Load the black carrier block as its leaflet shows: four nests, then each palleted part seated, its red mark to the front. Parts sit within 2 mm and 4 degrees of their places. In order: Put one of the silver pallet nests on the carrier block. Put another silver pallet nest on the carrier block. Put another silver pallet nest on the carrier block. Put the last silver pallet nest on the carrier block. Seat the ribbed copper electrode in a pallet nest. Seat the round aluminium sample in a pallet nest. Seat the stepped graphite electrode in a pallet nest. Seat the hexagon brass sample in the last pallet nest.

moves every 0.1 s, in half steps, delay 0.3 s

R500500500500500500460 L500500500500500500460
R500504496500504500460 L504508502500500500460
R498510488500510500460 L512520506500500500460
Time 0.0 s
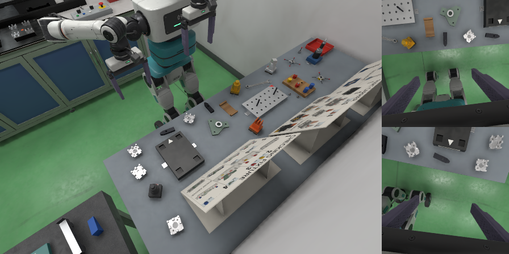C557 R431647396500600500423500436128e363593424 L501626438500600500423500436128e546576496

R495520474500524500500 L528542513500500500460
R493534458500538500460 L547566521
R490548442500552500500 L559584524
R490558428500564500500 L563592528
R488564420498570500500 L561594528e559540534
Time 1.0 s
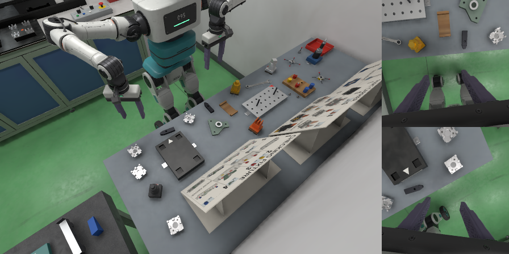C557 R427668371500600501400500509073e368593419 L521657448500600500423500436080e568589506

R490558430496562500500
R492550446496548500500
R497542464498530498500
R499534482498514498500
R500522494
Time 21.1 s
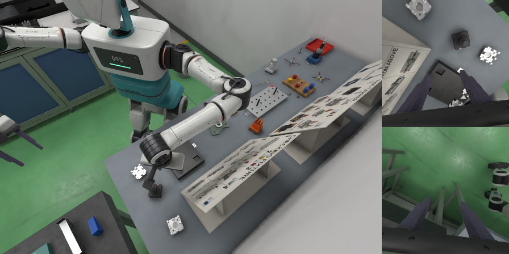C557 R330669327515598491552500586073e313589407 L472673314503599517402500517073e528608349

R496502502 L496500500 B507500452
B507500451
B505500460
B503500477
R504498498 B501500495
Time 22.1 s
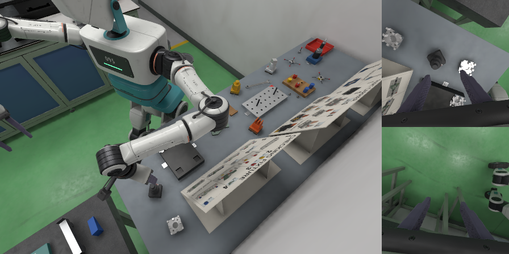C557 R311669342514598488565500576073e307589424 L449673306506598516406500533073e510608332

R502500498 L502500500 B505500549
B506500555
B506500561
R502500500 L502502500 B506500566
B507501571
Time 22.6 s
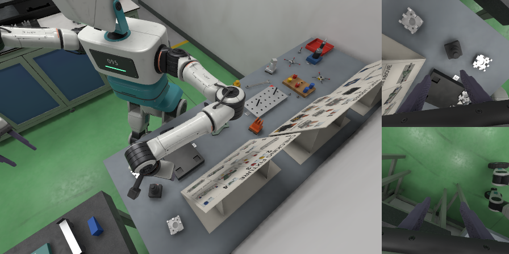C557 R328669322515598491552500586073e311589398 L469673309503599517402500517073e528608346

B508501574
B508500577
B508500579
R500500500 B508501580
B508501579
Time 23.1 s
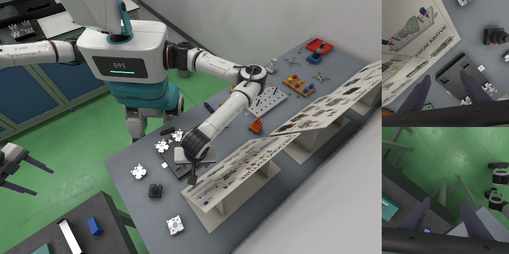C557 R358669298517598495530500596073e322589371 L499673319499599517400500493073e545608367

B508501578
B508500576
B507500574
B507501570
B507501565
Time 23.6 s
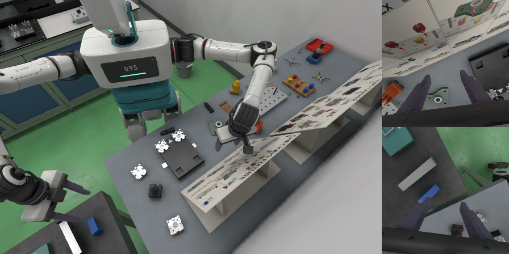C557 R408669277518598501496500600073e352589332 L533673344493599516408500461073e562608409

B506500559
R498500500 B505500553
L498498500 B504500547
B504500539
B503500531
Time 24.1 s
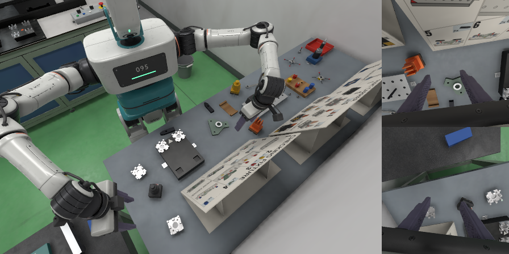C557 R448669274517598505471500596073e380589313 L553673370489599513421500439073e564608439

R498500498 L500500498 B502500523
L500500498 B502500515
R496500498 L498500498
R498500498
hold
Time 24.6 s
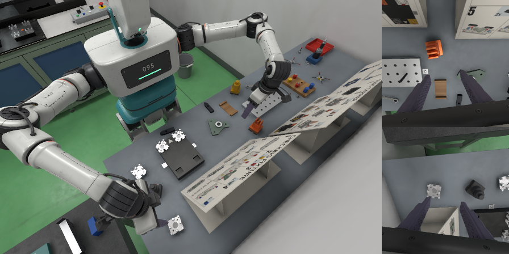C557 R467669276516598507460500592073e392589308 L559673384488599512429500430073e563608451

hold
hold
hold
hold
hold
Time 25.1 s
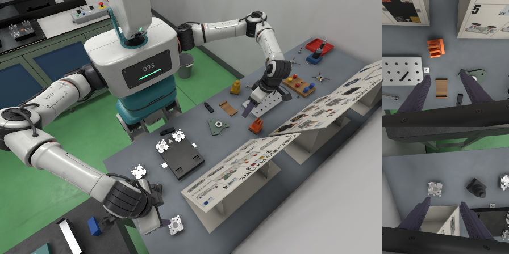C557 R468669276516598507459500591073e393589307 L560673385488599512430500429073e563608452

R498498498
R492494494498504500500
R486488488498506500500
R482482485498508500500
R475478481496512500500
R469474479496514498500e472478511
R463470477496516498500e468476513
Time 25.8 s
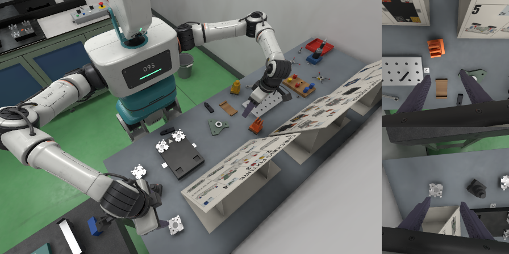C557 R466667274516598506462501592073e390588308 L560673385488599512430500429073e563608452

R457466475496520498500e464476515
R451464475496522498500e458478517
R447462475496524496500e455478519
R443460476496526494500e451478521
R439460478498528494500e447480524
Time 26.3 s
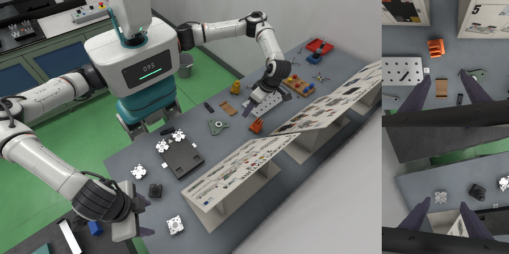C557 R457660268518598499475505597073e383583310 L560673385488598512430500429073e563608452

R437460482498528492500e445484526
R436462486500530490500e441488530
R436466492502532488500e439494530
R436470496504532486500e437498532
R438476500506532486500e437504534
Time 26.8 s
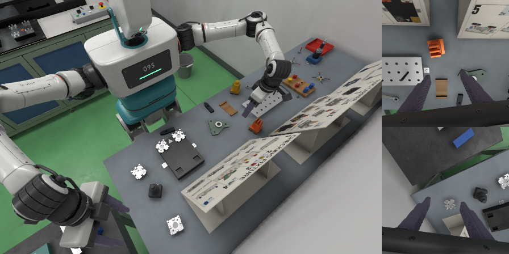C557 R441649262523597491501509600073e368577317 L560673385488598512430500429073e563608452

R444480508508532484500e437512532
R452486513509530482500e437520532
R458492517511528480500e439526532
R465496519513526478500e443534530
R471502521513522478500e447542526
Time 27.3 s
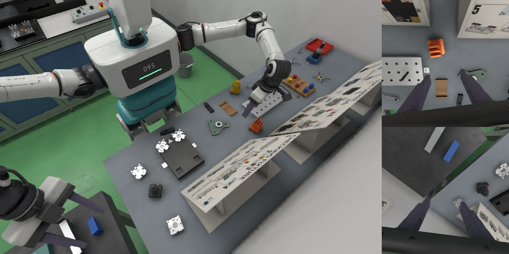C557 R424641261534593486533503594073e350578326 L560673385488598512430500429073e563608452

R477508523513516480500
R481512523514510484500
R487518522512502486500
R493524522510496486500e474566501
R499528522508492488500e482572493
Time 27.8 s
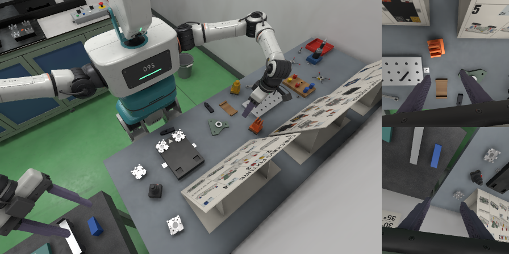C557 R414641268552585487552481583073e331592334 L560673385488598512430500429073e563608452

R509528522506486492500e492570486
R519526523506482494500e501566480
R529526525504480494500e507562476
R539522529502476494500
R547516531500474496500e523552467
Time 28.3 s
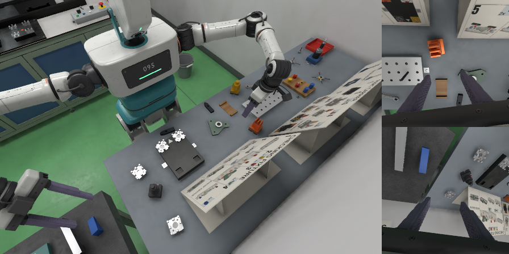C557 R414647273561579496545469584073e327607333 L560673385488599512430500429073e563607452

R551512531498472498500e531542463 Le498498500
R553508531496470498500e537530461
R557500532494468500500e545524457
R557498530492470502500e547516459
R551496529490472504500e545506463
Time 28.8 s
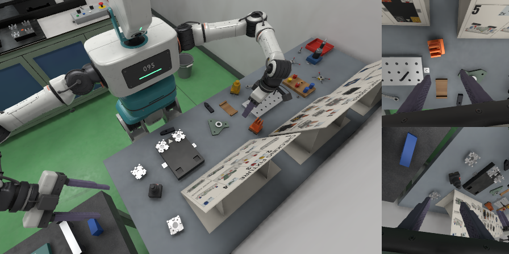C557 R426652281564576513521467592073e334623323 L560673385488599512430500429073e563607452

R547492529488472506500e545496465
R543490527486472506500e547494467
R539488525486472506500e545492471
R535488521486476508500e543480473
R531486519486478508500e539476477
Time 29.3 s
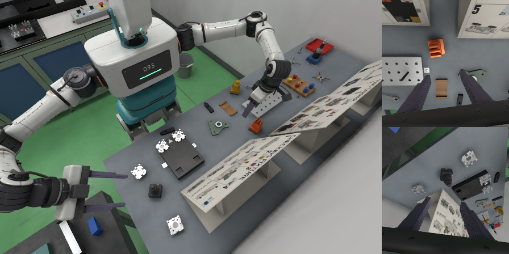C557 R439652289556580523496475597073e345625315 L560673385488599512430500429073e563607452

R527484517486480508500e539478479
R520486513486482508500e536476483 Le500498500
R516488512486482508500e532474487
R514488510486484508500e530474489
R512488508486488508500e526478491
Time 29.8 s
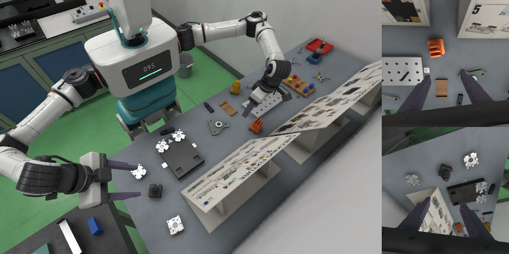C557 R449648295544587523475487596073e357620308 L560673385488599512430500429073e563607452

R510488506488490508500e524476493
R508490504490492506500e518480495
R504492504492494504500e512486498
R502494502494494504500e510490498
R502496502
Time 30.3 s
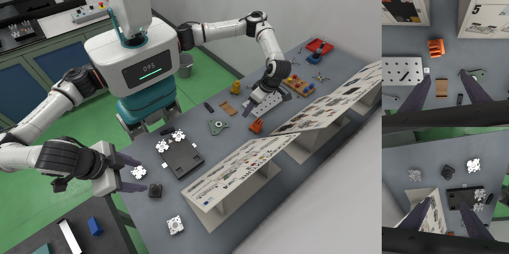C557 R453644298532593516462497592073e365612305 L560673385488599512430500429073e563607452

hold
hold
hold
R506508492498500500500 L516502494
R512520484498500502500 L534502485
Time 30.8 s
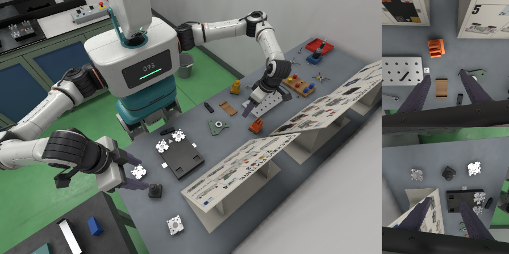C557 R453643298530595514459500591073e367611304 L560673385488599512430500429073e563607452

R521540473498500504500 L553506474
R529558461498500506500 L563512470
R537572449496500506500 L547518479
R542580445494500506500 L522522489
R542582443494500508500e558518490 L506514496
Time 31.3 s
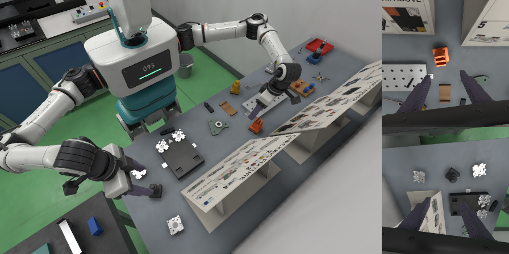C557 R458651292527596512459500591073e372613303 L570675380487598512430500429073e563608445

R542582441496500508500e560516494 L502506500
R544582441496500508500
R542580443494500506500
R537576451494502506500
R529568459494502504500
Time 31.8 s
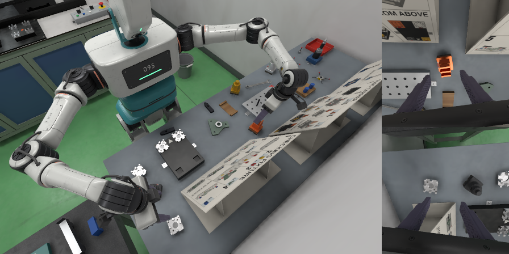C557 R470674276519598510458499591073e389619301 L573678379488598512430500429073e563610443

R517550475
R506532490
R502516498498500500500
hold
L500500500
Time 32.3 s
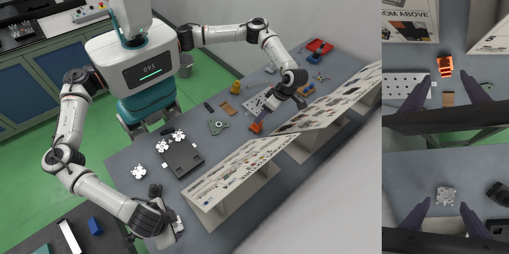C557 R476690268516598507459500591073e401625302 L573678379488599512430500429073e563610443

hold
R498500500
R498508500
R500520500
R500530500
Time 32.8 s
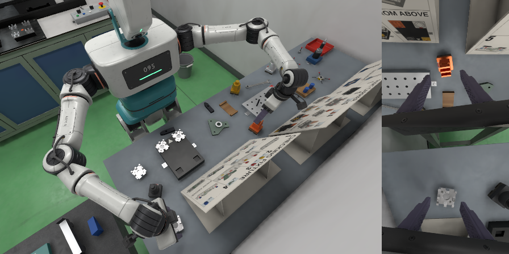C557 R476691268516599507459500591073e401625302 L573678379488599512430500429073e563610443

R500534502
R500528502
R500520500500500500467
R500512500
hold
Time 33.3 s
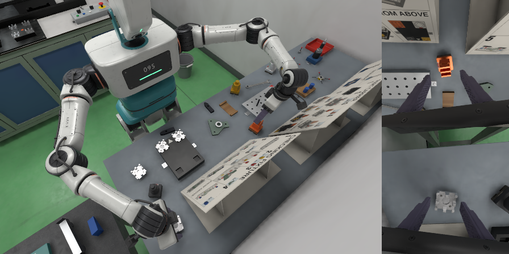C557 R476698268515599507459500591073e401628302 L573678379488599512430500429073e563610443

hold
R500500500
hold
hold
hold
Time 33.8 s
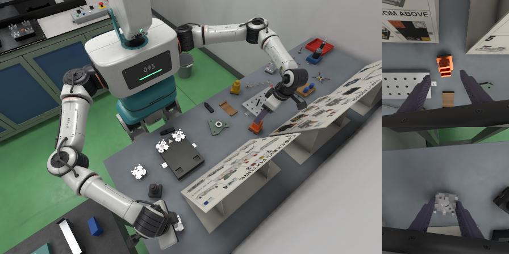C557 R476700268516599507459500591050e401629302 L573678379488599512430500429073e563610443

hold
R500486500
R500466502
R496436506
R490416516500498500500
R481420535500496500500
R472438555502494500500
R472466577502490500500
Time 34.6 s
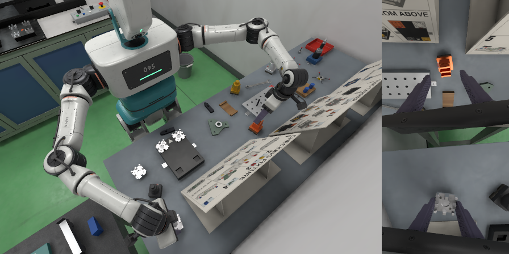C557 R475689269516599506459501591050e398623301 L573678379488598512430500429073e563610443

R481490595502488500500
R501500608502488502500
R521502617502486502500
R531506621502486500500
R535512615502486500500e534498499
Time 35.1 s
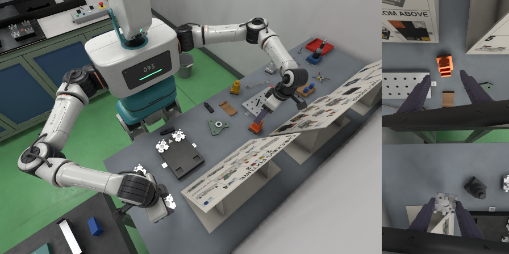C557 R470678286516599507452502588050e387621301 L573678379488598512430500429073e563610443

R529530593502488500500
R522546567502492500500
R511546538
R504536512
R502520502
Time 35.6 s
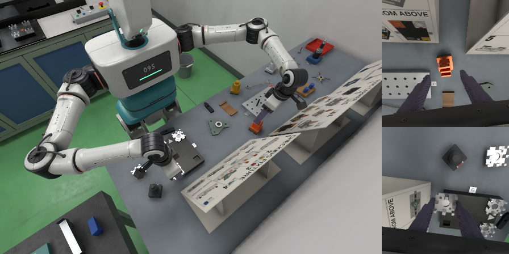C557 R477683318514599509441501581050e394623301 L573678379488599512430500429073e563610443

hold
hold
hold
R500502500
R500506500500498500500
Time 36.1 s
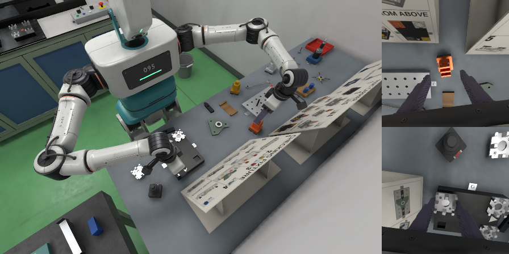C557 R478690321514599510441500581050e395625301 L573678379488599512430500429073e563610443

R500510500
R500510500
R500508500
R500508500
R500510500
R500510500
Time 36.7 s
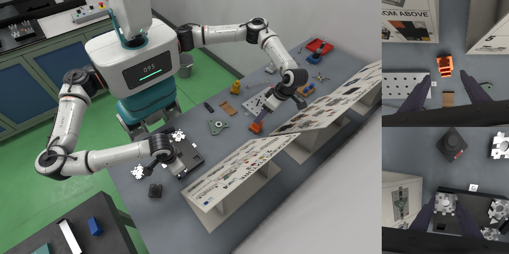C557 R478692321514599510440500580050e395626301 L573678379488599512430500429073e563610443

R500508500
R500508500
R500506500
hold
hold
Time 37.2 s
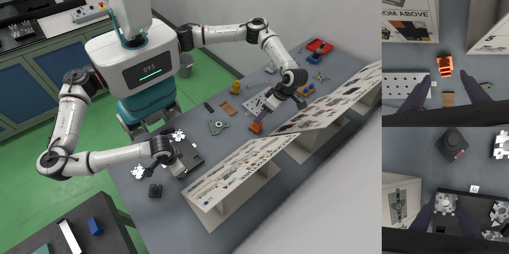C557 R478695321514599510440500580050e395627301 L573678379488599512430500429073e563610443

R500502500500500500516
hold
hold
hold
hold
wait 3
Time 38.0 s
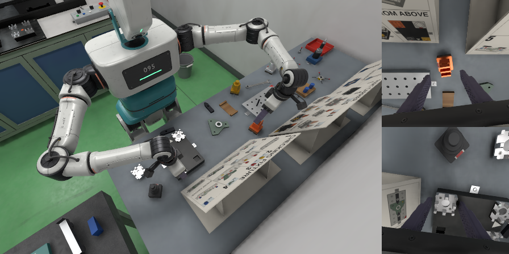C557 R478695321514599510440500580066e395628301 L573678379488599512430500429073e563610443

R500488500
R498472500
R488454500
R472446501498496502507
R442454500496492506500
R412470500494490508500
R392486499492488510500
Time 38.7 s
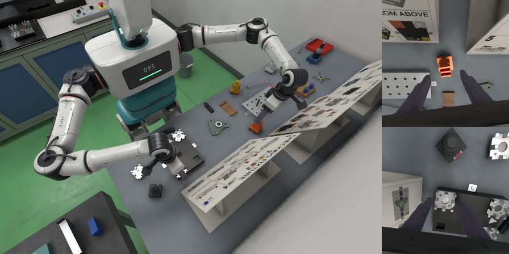C557 R476687321514599510440500580066e392623301 L573678379488599512430500429073e563610443

R384498501492488510500
R384504501492488510500
R388510501492488510500
R412528500494490510500
R438542500496492508500
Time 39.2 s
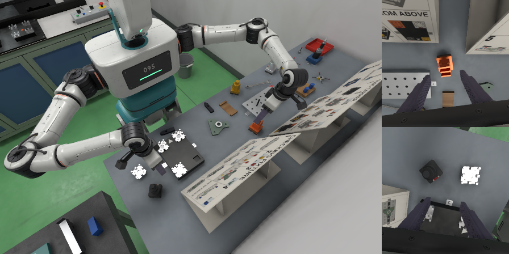C557 R450682321506600503432502573073e370621303 L573678379488598512430500429073e563610443

R468542499
R488532498
R498518500
Re500492498
hold
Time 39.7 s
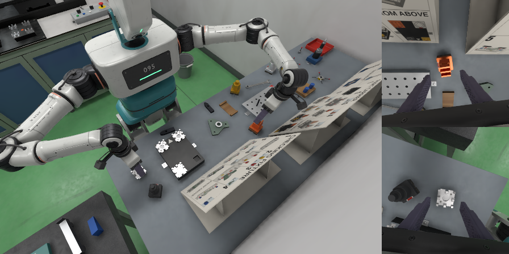C557 R432689321501600499427501568073e358623307 L573678379488599512430500429073e563610443

hold
R500508500e502492502 Le500488500
R502520500
R502530500
R502536500
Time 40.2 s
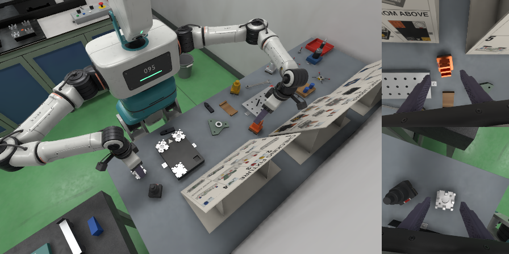C557 R432691321500600499427501568073e358623307 L573678379488599512430500429073e563611443

R502528500
R500518502500500500467
R500510500
hold
hold
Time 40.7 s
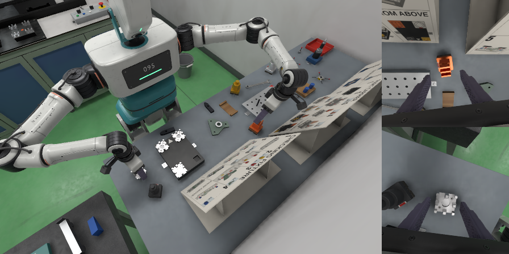C557 R433699321500600500427500568073e359624307 L573678379488598512430500429073e563609443

hold
hold
R500486500
R502468502500498500500
R510446502500494500500
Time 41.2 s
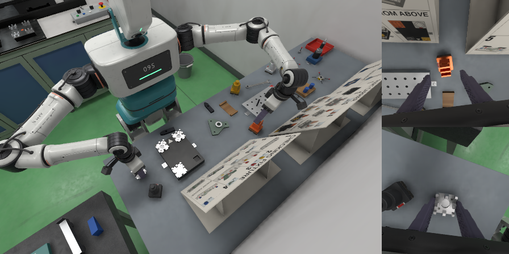C557 R433700321500600500427500568050e359625307 L573678379488599512430500429073e563609443

R522432503500486500500
R540434509500476500500
R558444512500464500500
R579460518500452502500
R595472521500444500500e608480481
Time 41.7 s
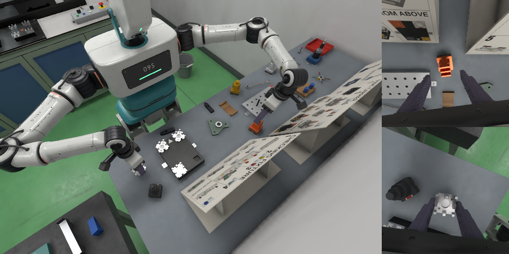C557 R436687322500600499421501562050e364620305 L573678379488599512430500429073e563609443

R607484523500436500500
R615494525500428498500
R621500525500426498500
R621502525500428498500
R615504525500430498500
